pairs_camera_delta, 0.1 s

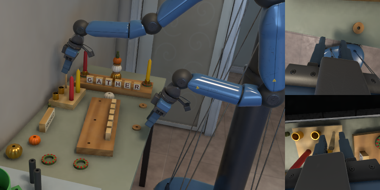R -368 -125 1624, -41 80 44, 8 -45 89, 30. L 30 103 1336, -51 72 46, 17 -44 88, 33. Base. Camera 803, 11 -88 -46

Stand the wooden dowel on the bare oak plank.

R: position x=-1 y=+4 z=+2 rotation rx=+0.0 ry=+0.0 rz=-0.1 grip=-30 | L: position x=+0 y=+0 z=+0
